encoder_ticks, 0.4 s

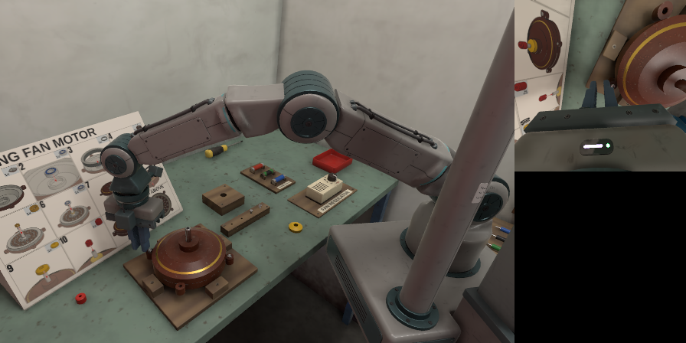R joints -86 59 -13 59 13 64 96, 170 662 62, -1 0 -100, -38 -93 1, 12. Torso joints 514. Camera -416 515 590, 85 -16 -51, -16 -99 5
1066,2719,1905,2717,2193,2774,3142,12,514

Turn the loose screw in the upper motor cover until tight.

1057,2707,1902,2740,2191,2758,3151,12,514
